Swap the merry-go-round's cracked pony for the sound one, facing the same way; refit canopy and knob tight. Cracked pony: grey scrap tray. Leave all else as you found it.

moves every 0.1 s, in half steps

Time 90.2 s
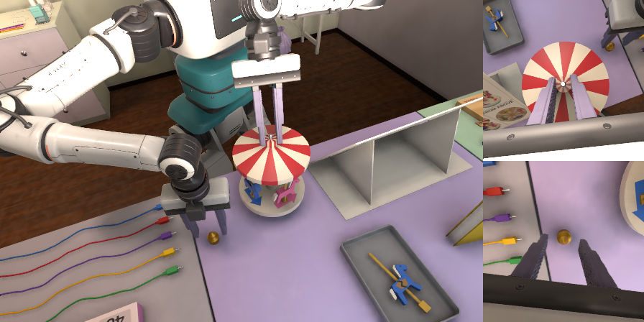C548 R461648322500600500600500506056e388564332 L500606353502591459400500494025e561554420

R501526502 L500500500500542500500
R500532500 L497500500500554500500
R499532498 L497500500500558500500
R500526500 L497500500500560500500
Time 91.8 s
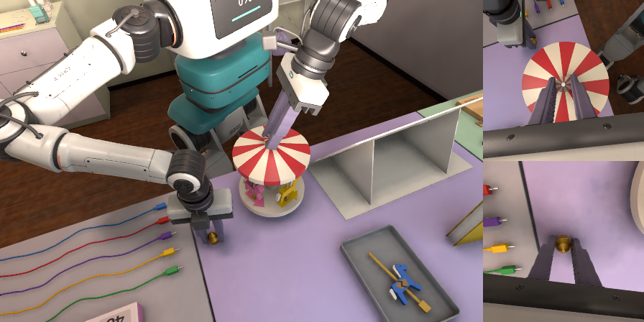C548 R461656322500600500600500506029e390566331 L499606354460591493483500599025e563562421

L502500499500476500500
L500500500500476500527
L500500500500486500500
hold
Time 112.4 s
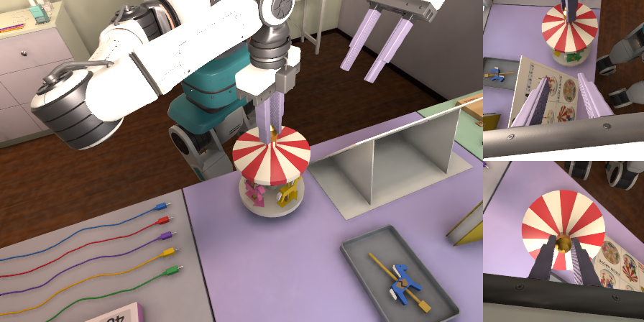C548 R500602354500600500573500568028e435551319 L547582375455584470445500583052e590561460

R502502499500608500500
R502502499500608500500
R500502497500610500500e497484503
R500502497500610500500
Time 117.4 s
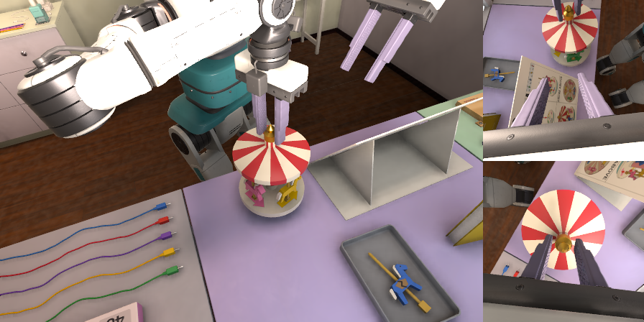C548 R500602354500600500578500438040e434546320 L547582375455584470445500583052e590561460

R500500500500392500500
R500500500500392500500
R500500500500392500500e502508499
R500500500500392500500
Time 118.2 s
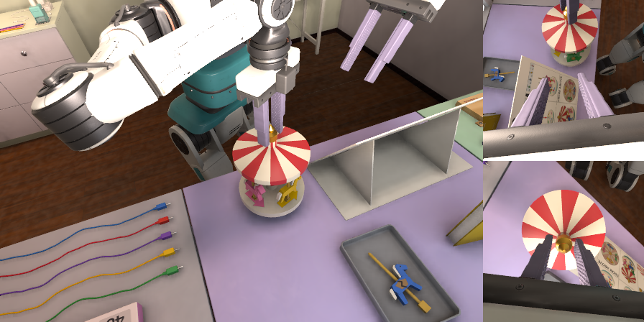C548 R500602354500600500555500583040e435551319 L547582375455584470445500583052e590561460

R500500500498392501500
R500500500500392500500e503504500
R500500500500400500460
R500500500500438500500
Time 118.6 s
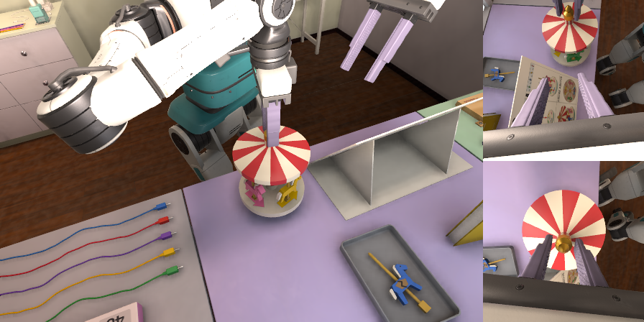C548 R500602354500600500489500599040e436552319 L547582375455584470445500583052e590561460

R500500500500478500500
hold
R500500500500508500500
R500502500500546500500
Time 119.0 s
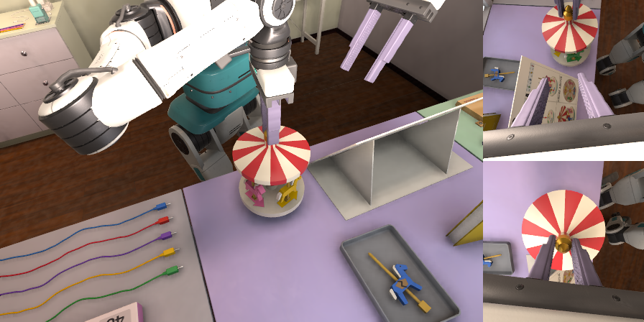C548 R500602354500600500481500598029e436553319 L547582375455584470445500583052e590561460

R500504500500584500500
R500504500500600500500
R500506500500604500500
R500506500500604500500e496490501
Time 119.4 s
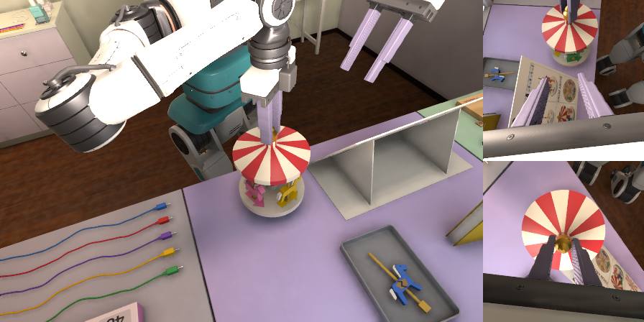C548 R500602354500600500558500582029e436552319 L547582375455584470445500583052e590561460

R500506500500604500500
R499508498500604500500
R499508498500604500500e496492501
R499510498500604500500e497488503
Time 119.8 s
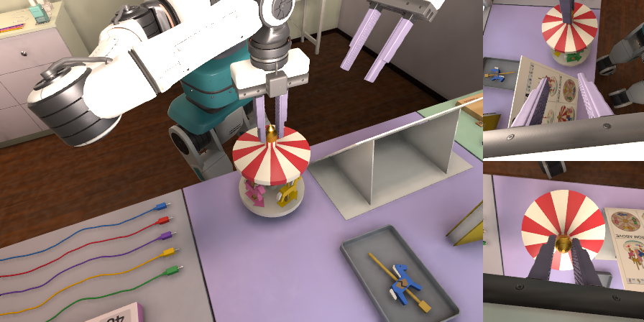C548 R500602354500600500596500526029e435549320 L547582375455584470445500583052e590561460

R499510498500604500500e496492501
R499510498500604500500e496494501
R499512498500604500500e496494501
R499512498500604500500e496494501
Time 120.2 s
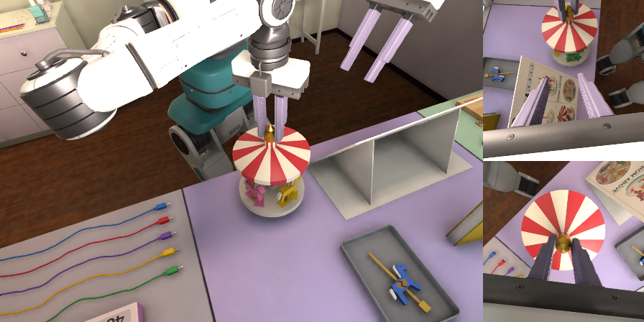C548 R500602354500600500587500450029e434547320 L547582375455584470445500583052e590561460

R499514498500604500500e496492501
R499514498500604500500
R499514498500604500500
R499516498500604500500
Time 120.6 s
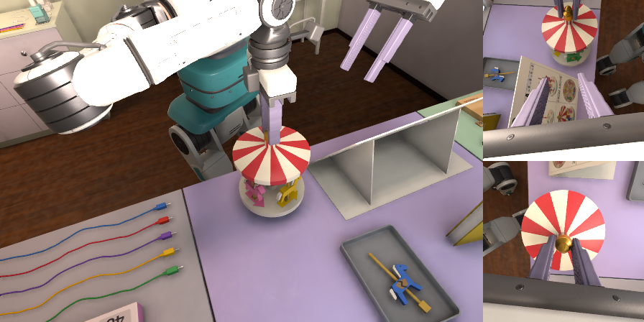C548 R500602354500600500525500403029e434545320 L547582375455584470445500583052e590561460

R499516498500596500500
R499516498500560500500
hold
hold
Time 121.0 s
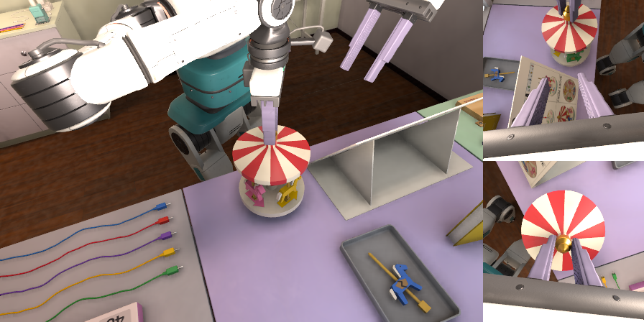C548 R500602354500600500480500402029e433544320 L547582375455584470445500583052e590561460

hold
R499516498500536500500
R499516498500570500500e496494501
R499516498501580502500e497490503
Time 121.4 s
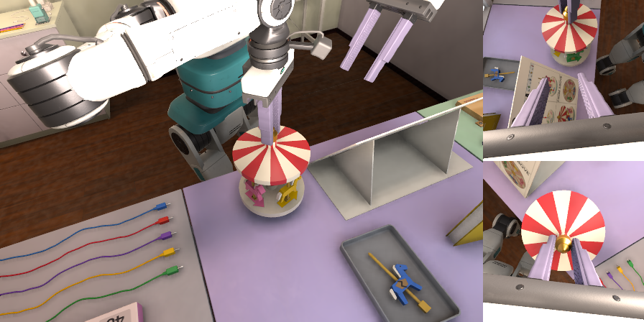C548 R500602354501600500455500411029e433543321 L547582375455584470445500583052e590561460

R499516498501582502500
R499516498501584502500
R500516500501582502500
R500516500501582502500
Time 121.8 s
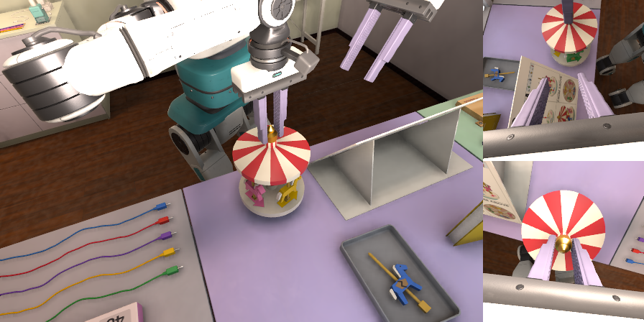C548 R500602354500600500408500461029e433541321 L547582375455584470445500583052e590561460

R500516500500578500500
R500516500500548500500
hold
hold
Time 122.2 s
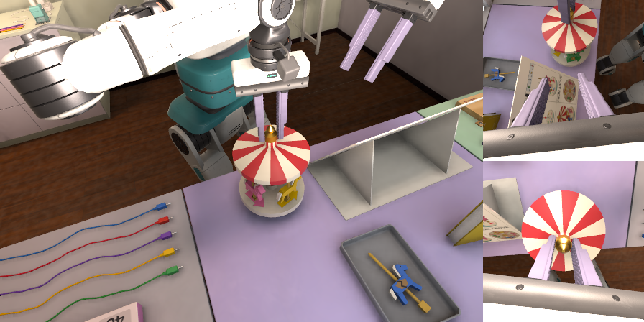C548 R500602354500600499401500489029e433540321 L547582375455584470445500583052e590561460

R500516500503532500500
R500516500503566500500e496494501
R500516500500578500500e497488503
R500516500500578500500
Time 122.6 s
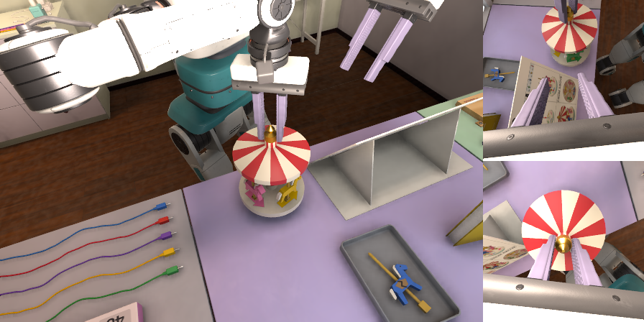C548 R500602354500600500404500528029e432538322 L547582375455584470445500583052e590561460

R500516500501576502500
R500516500501572502500
R500516500500546500500
hold
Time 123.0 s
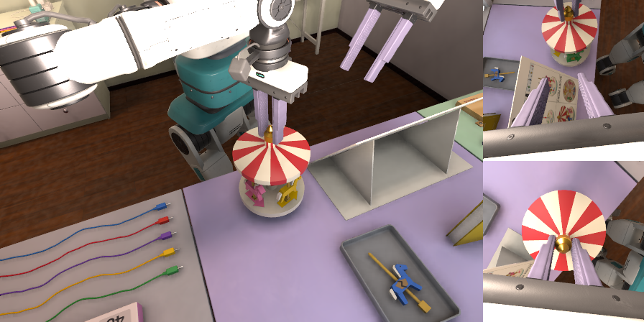C548 R500603354500600499428501570029e432537322 L547582375455584470445500583052e590561460

hold
hold
R500514500501514502500
R500514500501526502500
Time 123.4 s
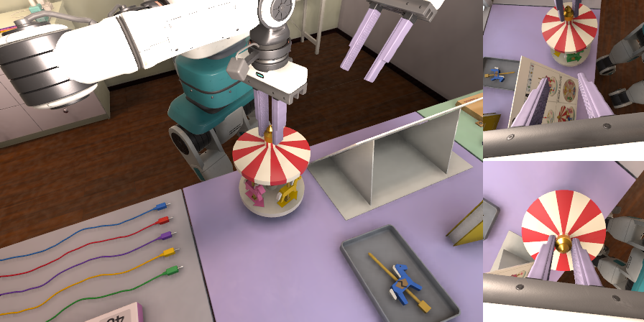C548 R500603354500600500433500574029e432537322 L547582375455584470445500583052e590561460

R500514500500520500500
hold
hold
R500506500501500502512
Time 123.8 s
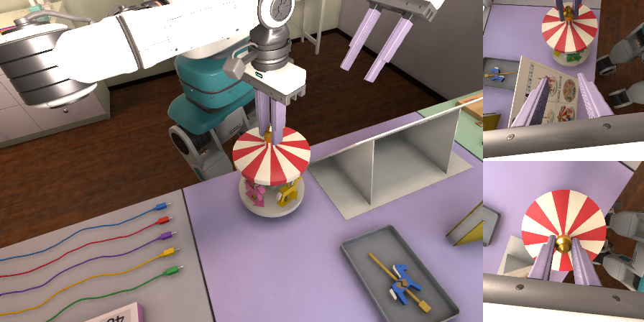C548 R500603354500600499437501578028e432536322 L547582375455584470445500583052e590561460

R500500500501494502500
R500498500500462500500
R500496500500428500500
R500498500501416502500e500506497
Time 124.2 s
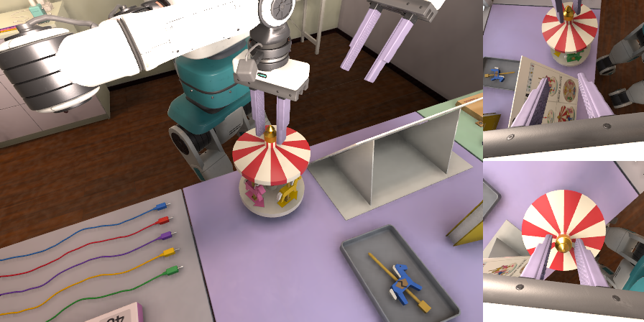C548 R500602354500600500418500558040e432537322 L547582375455584470445500583052e590561460

R500500500501414502500
R500500500500412500500
R500500500500412500500
R500500500500412500500
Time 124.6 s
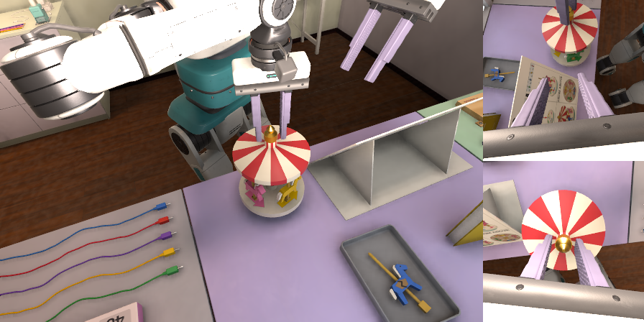C548 R500602354500600500400500495040e433540321 L547582375455584470445500583052e590561460

R500502500500412500500e497506497
R500502500500412500500
R500500500500420500460
R500500500500450500500
